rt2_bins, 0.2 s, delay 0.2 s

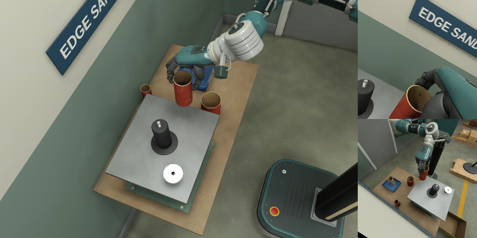R 572 79 1093, 23 19 -95, 97 -2 23, 49, tips 15 12 125, 24 76 125, 6 76 125, -10 43 56, -22 42 51. Base. Camera 345 521 1758, 25 -42 -87, -92 -38 -8

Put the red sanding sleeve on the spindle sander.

0 136 160 146 128 128 141 165 128 128 128 128 128 128 128 128 128 128 128 128 128 128 128 128 128 128
